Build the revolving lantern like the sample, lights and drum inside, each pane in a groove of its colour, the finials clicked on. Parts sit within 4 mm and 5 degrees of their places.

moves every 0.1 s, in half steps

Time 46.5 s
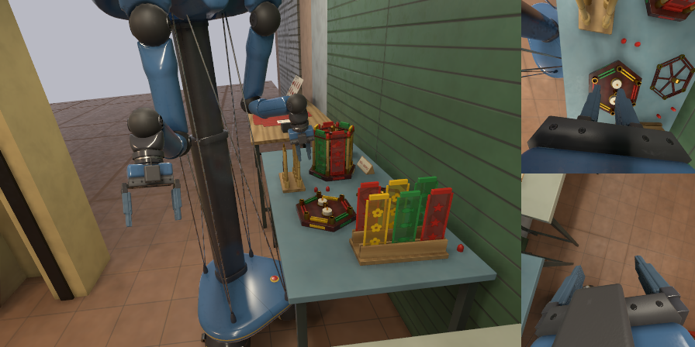C525 R432588388506585448414478454094e418574486 L532615529511599507599489500028e480565585

B469519524
B477514519
B487508511
B495503505
B495505505
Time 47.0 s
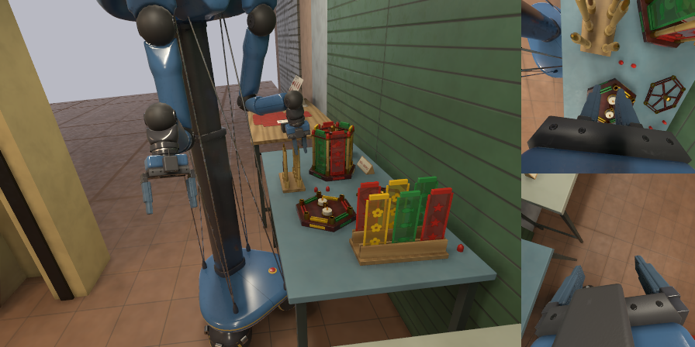C525 R438588398509585448417478449094e420574498 L531615544510599507599489505028e475565600

B488511510
B480519517
B473525523
B468529526
B466530527
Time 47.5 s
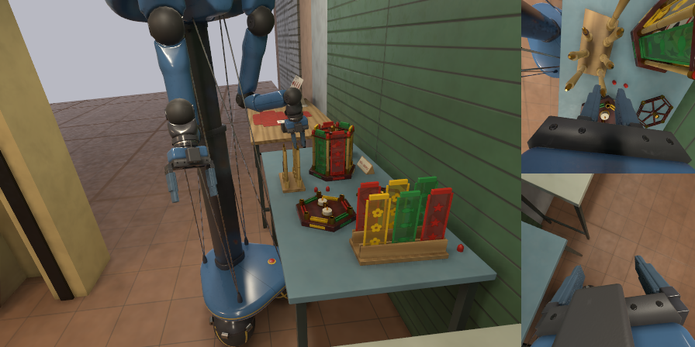C525 R450588415513585450421478443094e423574511 L532615568510599509599489513028e472565617

B467529527
B470525525
B475521521
B482516516
B490510510
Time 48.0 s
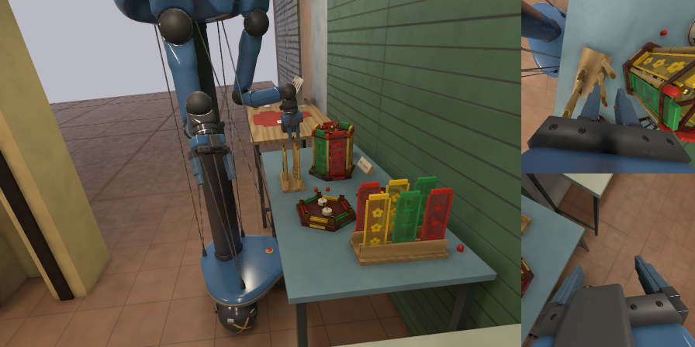C525 R460588435517585451426478437094e426574530 L529615593509599509597489521028e465565640

hold
hold
hold
hold
hold
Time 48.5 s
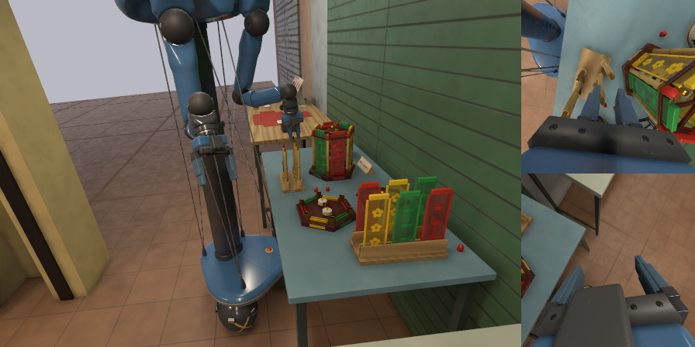C525 R461589434517585451426479436094e426574531 L529615593509599510597489521028e465565641

hold
hold
hold
hold
hold
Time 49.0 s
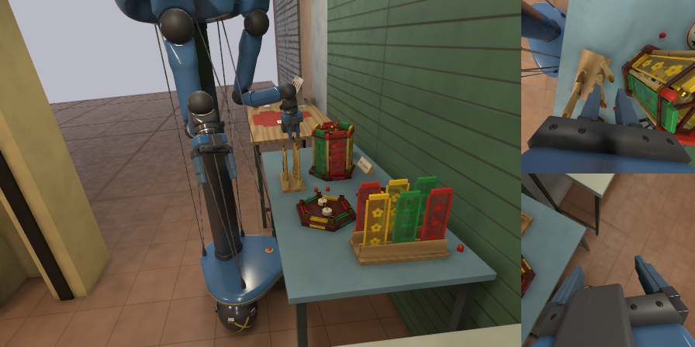C525 R460588435517585451426478437094e426574531 L529615594509599509597489521028e465565641

L494490491498494499500
L484480488493488496500
L472474489486482493500
L462476489484476494500
L455492493482474494500
